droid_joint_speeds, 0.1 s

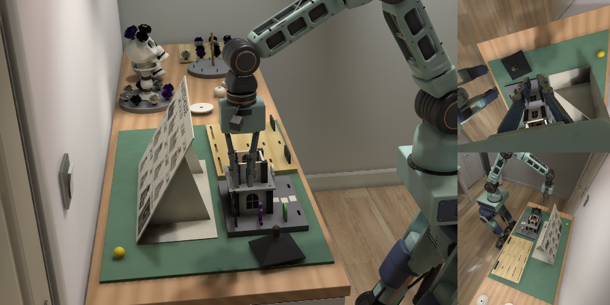R joints -13 24 0 93 0 62 101, 524 112 206, 1 0 -100, 100 3 1, 18. Torso joints 382. Base. Camera 639 1455 918, -6 -90 -43, -100 8 -4

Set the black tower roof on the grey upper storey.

[0.00, -0.11, 0.02, 0.07, -0.01, 0.03, -0.06, 0.87, 0.000, 0.000, 0.000, 0.00]
